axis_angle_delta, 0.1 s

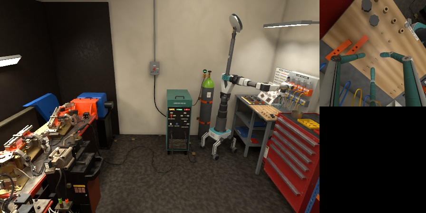R 330 -608 956, -8 5 -100, 21 98 3, 55, tips 0 -34 199, 29 16 199, -29 17 199. Base. Camera -2081 -1893 1830, 43 83 -36, 89 -46 0

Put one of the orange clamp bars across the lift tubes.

position: -2.2 -4.3 -1.3; rotation: -0.08 0.08 -0.99 15.6; gripper: 5.5; thumb: 0.0 0.0 0.0; index: 0.0 0.0 0.0; middle: 0.0 0.0 0.0
base: 0.0 0.0 0.0
